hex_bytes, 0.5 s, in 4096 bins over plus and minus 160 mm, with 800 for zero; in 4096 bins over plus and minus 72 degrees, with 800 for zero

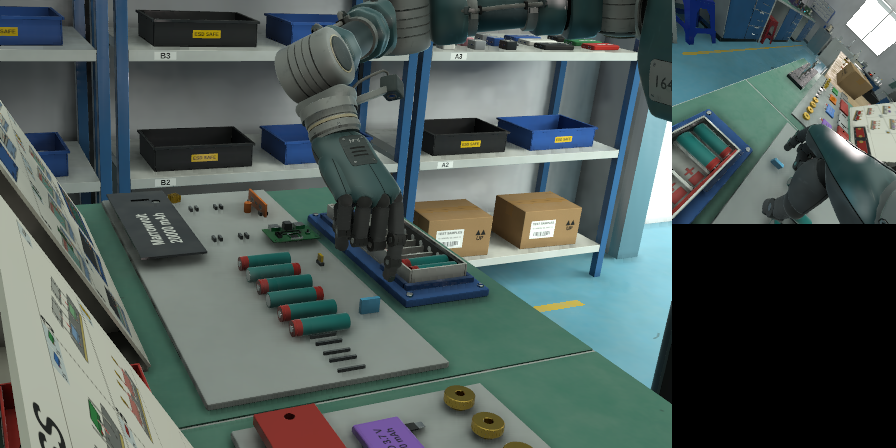R 59 352 855, 0 100 2, 57 1 -82, 51, tips 15 1 124, 15 92 126, 6 44 74, -10 40 66, -21 39 60. Base. Camera 419, 3 35 94, 100 -7 0

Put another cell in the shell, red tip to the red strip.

6338F57F17F1800CB2773800800800800800800800800800800800800800800800800800800
